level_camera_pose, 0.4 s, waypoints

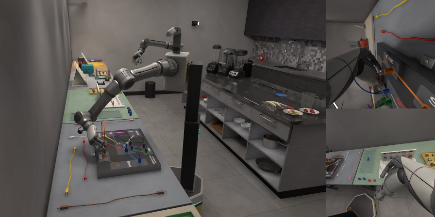R -224 354 2393, 31 73 -61, -94 31 -12, 14, tips 16 29 122, 18 72 124, 7 47 81, -11 44 71. L -306 682 1279, 78 62 8, -7 -4 100, 8, tips 17 -34 122, 18 -68 124, 7 -47 78, -11 -43 71. Base. Camera 759, 1 32 95, 100 -4 0
R444588848531573439406531488014t500500500i500500500m500500500r500500500 L424670570578562508493496600008t500500500i500500500m500500500r500500500 B500500500

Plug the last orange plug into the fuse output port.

R444588848531573439406531489014i500501500r500501500 L424671570578562508493495600000t501491501i501508500m500500502 B500499499
